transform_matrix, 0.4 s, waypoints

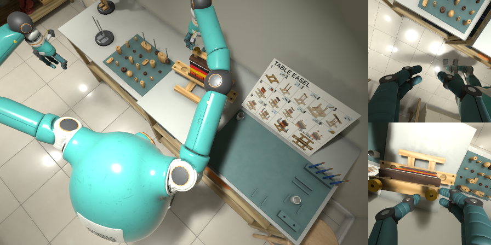R 624 -106 296, 0 1 -100, 3 100 1, 37, tips 0 -27 146, 12 27 146, -12 27 147. L 341 441 302, 0 0 -100, 0 -100 0, 30, tips 0 25 146, 12 -23 147, -12 -23 147. Base. Camera -25 -278 1102, 33 13 -93, 32 -95 -2
right matrix: -1.000 0.027 0.000 0.624 0.027 1.000 0.008 -0.106 0.000 0.008 -1.000 0.296; gripper: 0.037; thumb: 0.000 -0.027 0.146; index: 0.012 0.027 0.146; middle: -0.012 0.027 0.147
left matrix: 1.000 -0.003 -0.002 0.341 -0.003 -1.000 -0.001 0.441 -0.002 0.001 -1.000 0.302; gripper: 0.030; thumb: 0.000 0.025 0.146; index: 0.012 -0.023 0.147; middle: -0.012 -0.023 0.147
base: 0.000 0.000 0.000

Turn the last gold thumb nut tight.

right matrix: -0.699 -0.715 0.001 0.626 -0.715 0.699 0.001 -0.105 -0.002 0.000 -1.000 0.295; gripper: 0.038; thumb: 0.000 -0.027 0.145; middle: -0.012 0.026 0.147
left matrix: 1.000 -0.001 0.004 0.340 -0.001 -1.000 -0.009 0.441 0.004 0.009 -1.000 0.301
